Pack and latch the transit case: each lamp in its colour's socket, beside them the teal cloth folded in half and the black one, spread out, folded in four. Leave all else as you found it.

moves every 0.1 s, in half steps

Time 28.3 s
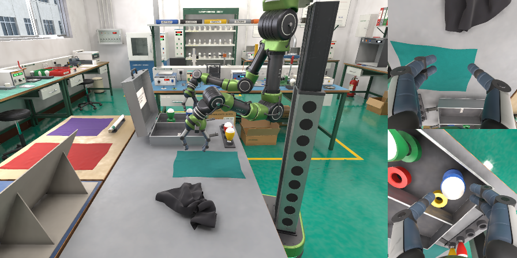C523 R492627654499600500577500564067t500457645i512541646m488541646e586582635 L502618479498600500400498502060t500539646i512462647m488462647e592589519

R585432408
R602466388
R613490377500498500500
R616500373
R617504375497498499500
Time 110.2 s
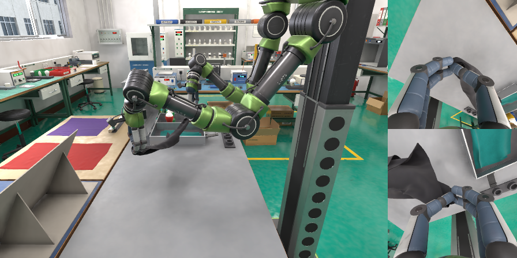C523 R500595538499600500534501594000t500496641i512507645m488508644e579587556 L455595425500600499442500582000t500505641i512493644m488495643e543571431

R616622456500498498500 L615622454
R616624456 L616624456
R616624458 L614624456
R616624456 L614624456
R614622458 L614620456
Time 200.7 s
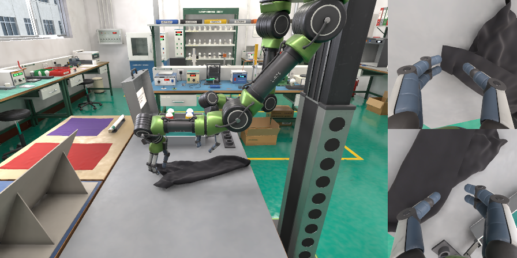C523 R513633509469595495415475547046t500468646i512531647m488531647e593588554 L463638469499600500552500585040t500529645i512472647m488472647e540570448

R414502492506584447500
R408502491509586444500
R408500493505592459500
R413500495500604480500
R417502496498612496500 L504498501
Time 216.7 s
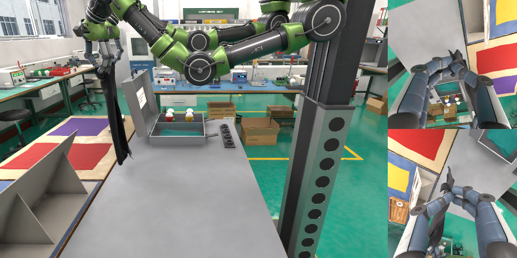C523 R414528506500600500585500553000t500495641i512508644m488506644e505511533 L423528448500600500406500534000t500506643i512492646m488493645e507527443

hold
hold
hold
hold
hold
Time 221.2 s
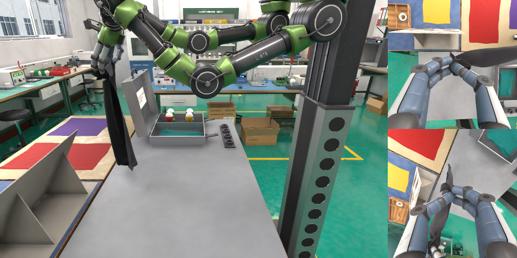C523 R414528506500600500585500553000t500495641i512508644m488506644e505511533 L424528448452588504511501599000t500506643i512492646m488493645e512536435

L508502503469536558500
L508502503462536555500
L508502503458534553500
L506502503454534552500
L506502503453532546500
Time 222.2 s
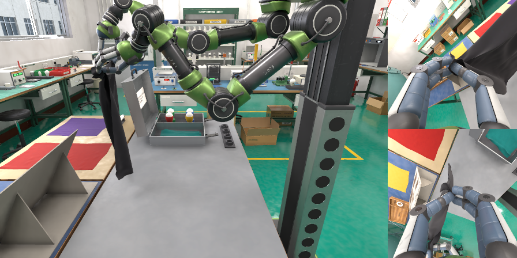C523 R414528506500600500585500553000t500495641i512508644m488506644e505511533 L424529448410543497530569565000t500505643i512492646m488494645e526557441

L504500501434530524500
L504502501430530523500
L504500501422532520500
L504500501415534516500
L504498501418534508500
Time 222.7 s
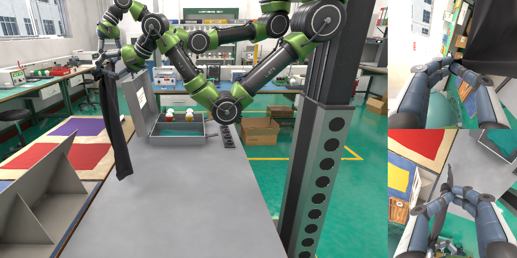C523 R414528506500600500585500553000t500495641i512508644m488506644e505511533 L424529448404528500527595514000t500505643i512492646m488494645e530561445

L504498501424532501500
L504498500431528496500
L502498502433526496500
L502496500434526490500
L502496500432528486500
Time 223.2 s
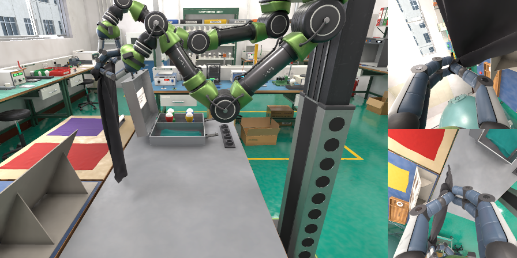C523 R414528506500600500585500553000t500495641i512508644m488506644e505511533 L424529448405532505528589463000t500505643i512492646m488494645e529561448

L502494500431528482500
L502496502431528478500
L502496502437528476500
L502494502442526473500
L502496500448524470500
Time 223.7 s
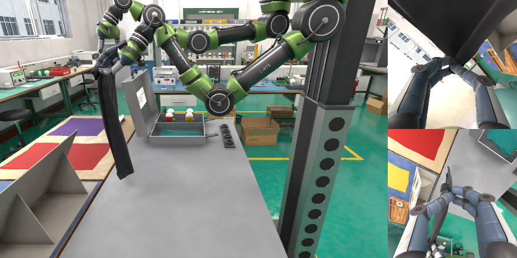C523 R414528506500600500585500553000t500495641i512508644m488506644e505511533 L424529448413549506528558424000t500505643i512492646m488494645e525556452

L502494500450524468500
L502494502451528464500
L500492502452530457500
L500494500452532451500
L498494500454532449500
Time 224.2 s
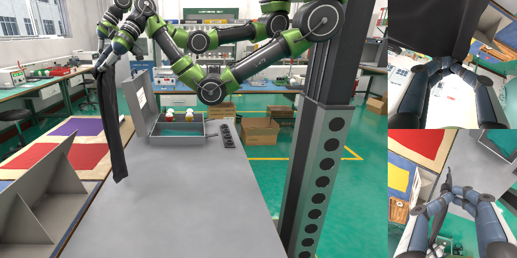C523 R414528506500600500585500553000t500495641i512508644m488506644e505511533 L424529448431573501521522405000t500505643i512492646m488494645e519548455

L498494502459534445500
L498494502465536442500
L498494502470538439500
L500494502475538441500
L500494500483540444500
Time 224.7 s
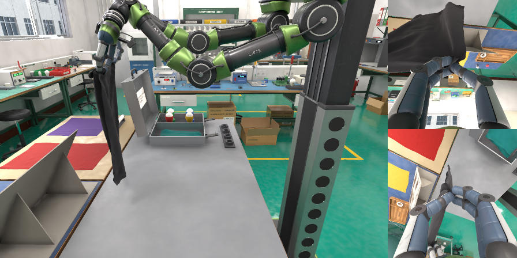C523 R414528506500600500585500553000t500495641i512508644m488506644e505511533 L423529448466594495499495400000t500505643i512492646m488494645e511533458

L500494500493540444500
L498496498499542446500
L498496498502544449500
L500498500502556464500t500479487
L502496500500568482500
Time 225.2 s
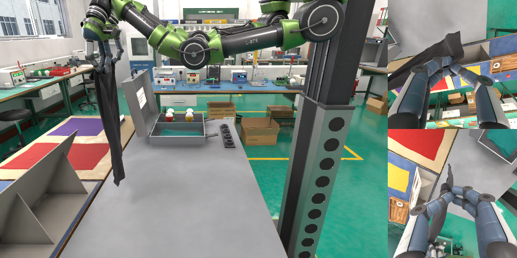C523 R414528506500600500585500553000t500495641i512508644m488506644e505511533 L423528448499600499465499406000t500505642i512492646m488494645e505517456

L504498500499578494500
L504498500500578500500
L504498500500558502500
hold
hold
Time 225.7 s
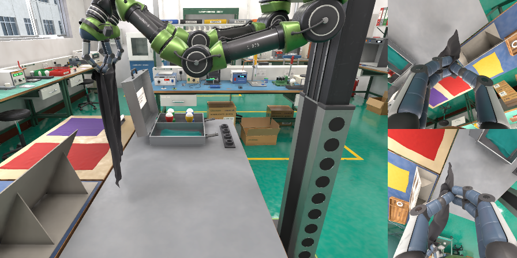C523 R414528506500600500585500553000t500495641i512508644m488506644e505511533 L423528448500600500430499428000t500505642i512492646m488494645e506523454

L502498502500504500500
hold
hold
hold
hold
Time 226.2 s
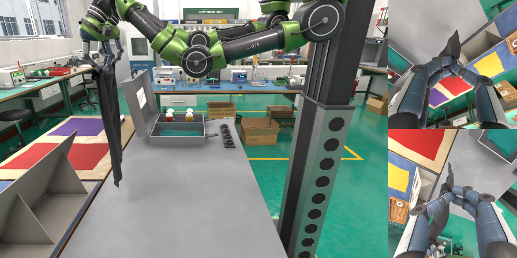C523 R414528506500600500585500553000t500495641i512508644m488506644e505511533 L423528448500600500430500429000t500505642i512492646m488494645e506523454

hold
L506498499
hold
hold
hold
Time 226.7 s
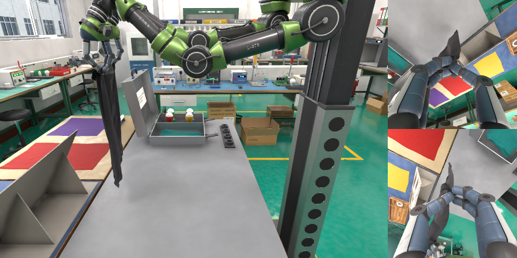C523 R414528506500600500585500553000t500495641i512508644m488506644e505511533 L423528448500600500430500429000t500505642i512492646m488494645e506523454

hold
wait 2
R504500503 L504500500
R509514511 L511512493
R519530522 L525528487
R540546527500498500500 L547544488
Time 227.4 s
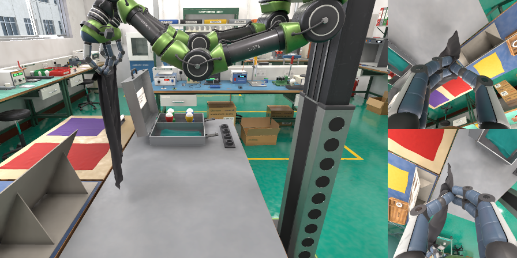C523 R415531508500600500585500553000t500495641i512508644m488506644e505514534 L425531446500600500430499429000t500505642i512492646m488494645e507525453

R564556526 L568556496500498500500
R585564522 L587564505
R601568520500498500500 L600568512
R609570519 L609572515500498498500
R613574518500496498500 L611574517500498498500
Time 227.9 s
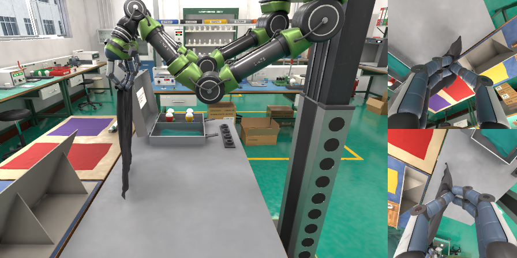C523 R432544512499600500584501554000t500495641i512508644m488506644e514538537 L443544447499600500431499428000t500505642i512492646m488494645e517546453

R615580518 L615580518500498500500
R619588518 L619586520498500502500
R621592519502498498500 L623592519499500504500
R623594521 L625594519
R623594521500496498500 L625594519
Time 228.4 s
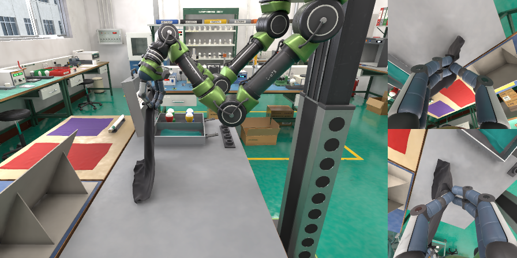C523 R456562516499600500583501556000t500495641i512508644m488506644e532562540 L466562451496600499431497428000t500505642i512492646m488494645e537567454

R623594521 L623594517500498498500
R621596519500496498500 L621596517501496496500
R619598520 L617598516501494494500
R615598518502496500500 L615598516501492494500
R611598519502496500500 L611598515501492494500
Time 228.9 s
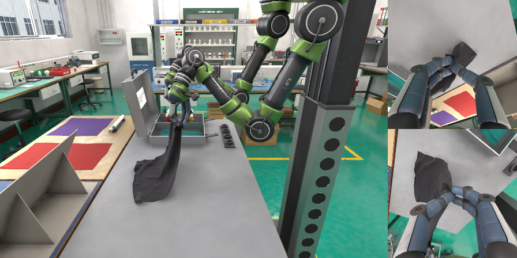C523 R479582520499600500582501558000t500495641i512508644m488506644e557579546 L490582455499600500433499425000t500505642i512492646m488494645e563582453

R605600519500494500500 L607600515500492496500
R601602518500494498500 L600600514500492498500
R599602518500492498500 L598602512500492500500
R597602516500492498500 L596604512500490500500
R597604516500492500500 L596604512500490500500
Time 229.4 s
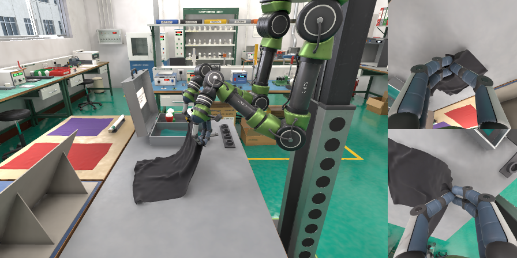C523 R499603523500600500579500562000t500495641i512508644m488506644e584587552 L510603457499600499438499421000t500505642i512492646m488494645e590588447

R597604516500492500500 L596604512500492500500
R597604518500492500500 L598604512500492500500
R597604516500492500500 L598604512502492500500
R597604516500492500500 L596604512502490500500
R597604516500492500500 L596604510502490500500
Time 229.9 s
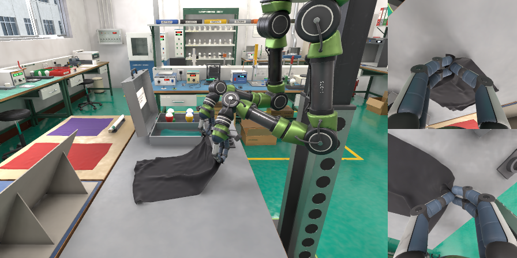C523 R518624527500600500575500566000t500495641i512508644m488506644e611587559 L529624460499600500443499418000t500505642i512492646m488494645e612586436

R597604518500494500500 L596604510500490500500
R595604519500494500500 L596602510500492500500
R591596519500494500500 L592596509500492500500
R583588520500492500500 L585588506502492498500
R575576521 L577576503502492498500
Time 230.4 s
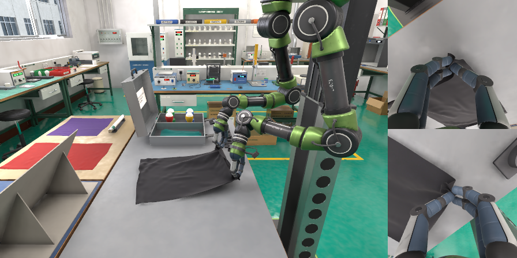C523 R536644530500600500572500569000t500495641i512508644m488506644e630581565 L547644462499600500448499415000t500504642i512492646m488494645e622582423

R563566521500494500500 L566564498
R544544517 L546544496500496500500
R523524509
Lm500519490
hold
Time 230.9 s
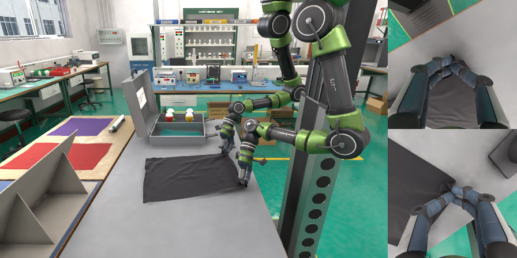C523 R544651532500600500571500571000t500495641i512508644m488505644e638577566 L554651462499600500450500413000t500504642i512492646m488492645e622580417

hold
hold
R501506506 L502504498
R503512508t500518490 L502508498t500480487
R503512508t500511495i500490496m500492496 L502510498t500488492i500514493m500512493
Rt500496501i500503500m500505500 Lt500504500i500500499m500499499
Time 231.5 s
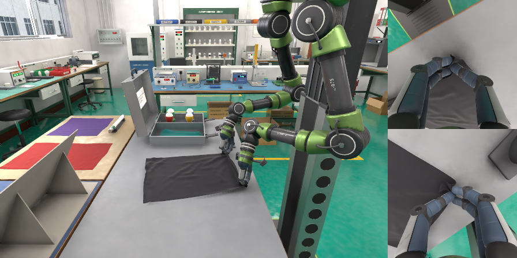C523 R544653533500600499571500571000t500495641i512508644m488505644e638577566 L555652462499600500450500413000t500504642i512492646m488492646e622580417

Rt500485504i500511502m500513502 L500502496t500515503i500490501m500489501
Rt500483504i500513502m500515502 Lt500517504i500487501m500489501
Rt500485504i500511502m500513503 Lt500516503m500489501
Rt500494501i500505501m500506501 Lt500507501i500494500m500495500
Rt500499500 Lt500502500m500499500
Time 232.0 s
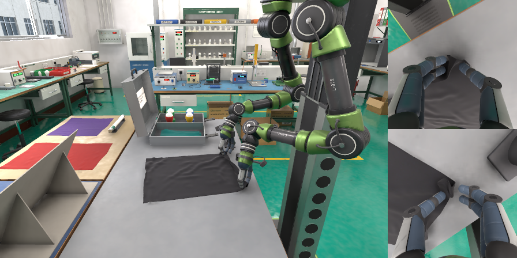C523 R544653534500600500571500571026t500477646i512520646m488520647e638577565 L555653462500600500450499413026t500522645i512480647m488479647e622580417

R502500502t500500499i500501500m500501500 L500496500t500501500i500499500m500499500
R514500512 L500484500
R527498527t500498500i500503500m500502500 L500470500t500502500i500498500m500498500
R537494536i500502500m500502500 L500458502
R539484538 L502456502i500498500
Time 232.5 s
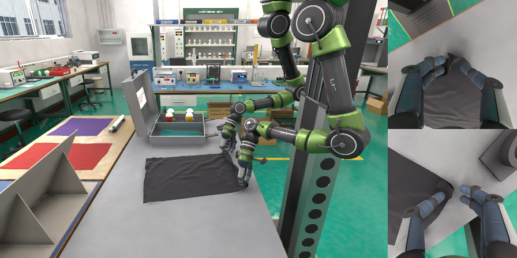C523 R547653537500600500571500571028t500477645i512522647m488522646e642575563 L554649462500600500450499413029t500524645i512478646m488478647e623579417

R530464531 L502466500
R521446520
R509452509
hold
hold
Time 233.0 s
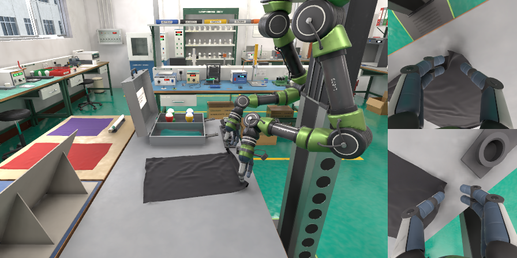C523 R551645541500600500571500571029t500476645i512523647m488523646e648572558 L555645462500600500450499413030t500524645i512477646m488477647e623579416

hold
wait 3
L498500500
R498500498 L496502500
hold
hold
